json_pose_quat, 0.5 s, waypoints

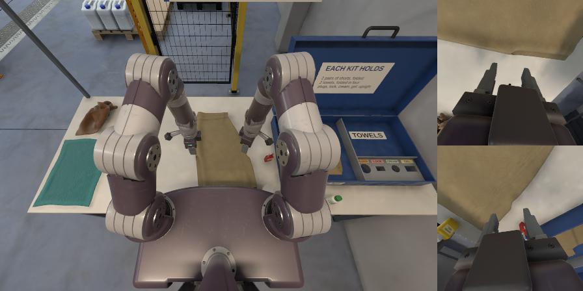R 402 -139 916, -1 -1 -100, 88 -48 -1, 56. L 394 121 919, 0 1 -100, -100 -7 -1, 55. Base. Head 0 62. Camera 8 0 1663, 47 0 -88, 0 -100 0
{"right": {"position": [0.402, -0.139, 0.916], "rotation": [0.001, 0.861, 0.509, -0.008], "gripper": 0.056}, "left": {"position": [0.394, 0.121, 0.919], "rotation": [0.005, -0.732, 0.681, 0.001], "gripper": 0.055}, "base": [0.000, 0.000, 0.000], "head": [-0.001, 1.084]}

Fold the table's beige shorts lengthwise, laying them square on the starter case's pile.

{"right": {"position": [0.406, -0.124, 0.852], "rotation": [-0.001, 0.697, 0.717, -0.003]}, "left": {"position": [0.406, 0.093, 0.856], "rotation": [0.002, -0.716, 0.698, -0.004]}}
